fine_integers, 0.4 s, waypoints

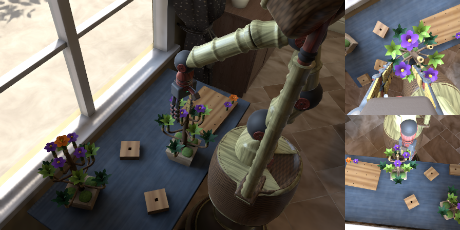R 359 72 404, -1 -1 -100, -34 -94 1, 60. Base. Camera -83 839 1390, 36 -56 -75, -82 -56 3
35938,7160,40408,30891,-5386,-65,5963,0,0,0

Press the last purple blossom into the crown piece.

35927,6808,44071,30891,-5389,-75,5961,1,7,0
